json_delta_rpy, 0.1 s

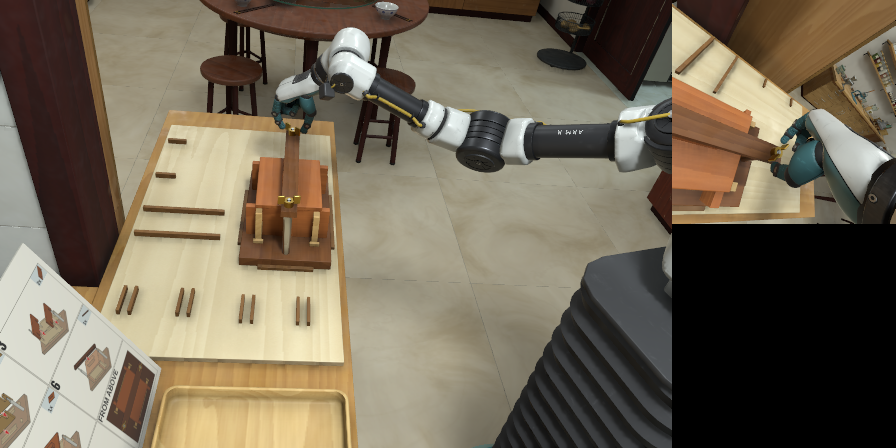R 506 -667 170, -8 -16 -98, 87 -49 1, 19, tips 15 23 124, 16 71 125, 6 43 73, -9 39 63, -21 39 58. Base. Camera 795 363 777, -29 -72 -63, -95 30 10

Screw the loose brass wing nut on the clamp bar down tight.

{"arm": {"position": {"x": -0.1, "y": 0.1, "z": 8.9}, "rotation": {"roll": -0.1, "pitch": 0.0, "yaw": 1.0}, "grip": 0.23, "thumb": {"thumb_x": -1.3, "thumb_y": 1.7, "thumb_z": -0.3}, "index": {"index_x": -0.4, "index_y": -1.0, "index_z": 0.0}, "middle": {"middle_x": 0.0, "middle_y": -0.1, "middle_z": 1.1}}}
